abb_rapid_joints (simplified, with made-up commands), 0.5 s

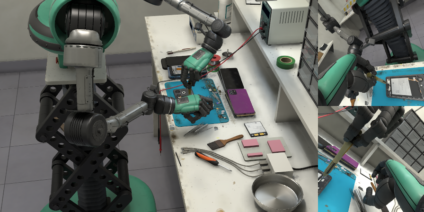R joints -7 32 -49 108 112 50 -86, 398 -94 815, 62 1 -79, 79 2 62, 16, tips 17 25 106, 17 68 107, 6 44 74, -10 41 66, -21 39 60. L joints 62 22 -78 79 103 -89 -98, 362 7 889, -6 -3 -100, 88 48 -7, 4, tips 15 -38 124, 24 -57 125, 6 -58 125, -10 -43 56, -22 -42 51. Torso joints 340. Base. Camera 75 -1509 1888, 9 81 -58, 99 -12 -1
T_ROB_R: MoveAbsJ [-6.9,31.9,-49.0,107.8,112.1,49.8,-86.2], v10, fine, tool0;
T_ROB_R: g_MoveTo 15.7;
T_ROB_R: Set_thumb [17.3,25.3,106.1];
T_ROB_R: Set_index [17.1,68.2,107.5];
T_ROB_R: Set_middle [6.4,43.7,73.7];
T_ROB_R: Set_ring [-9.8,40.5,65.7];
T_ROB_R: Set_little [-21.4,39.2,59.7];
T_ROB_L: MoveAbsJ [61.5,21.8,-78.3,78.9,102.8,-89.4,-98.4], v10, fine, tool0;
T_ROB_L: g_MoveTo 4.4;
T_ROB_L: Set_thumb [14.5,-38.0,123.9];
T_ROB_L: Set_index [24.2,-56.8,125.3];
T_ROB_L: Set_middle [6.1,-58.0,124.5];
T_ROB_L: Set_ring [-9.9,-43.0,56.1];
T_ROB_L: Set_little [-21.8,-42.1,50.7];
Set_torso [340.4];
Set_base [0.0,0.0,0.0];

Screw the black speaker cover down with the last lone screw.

T_ROB_R: Set_thumb [17.4,24.8,106.7];
T_ROB_R: Set_index [17.3,68.3,107.9];
T_ROB_R: Set_middle [6.4,43.7,73.8];
T_ROB_R: Set_ring [-9.8,40.6,65.9];
T_ROB_R: Set_little [-21.3,39.4,59.5];
T_ROB_L: MoveAbsJ [61.1,22.6,-78.1,79.2,102.8,-89.2,-99.7], v10, fine, tool0;
T_ROB_L: g_MoveTo 0.0;
T_ROB_L: Set_thumb [15.5,-47.0,121.9];
T_ROB_L: Set_index [22.0,-51.2,123.1];
T_ROB_L: Set_middle [6.1,-54.1,123.6];
T_ROB_L: Set_ring [-10.0,-43.0,56.0];
T_ROB_L: Set_little [-21.4,-42.1,50.7];
Set_base [-0.1,0.0,0.0];
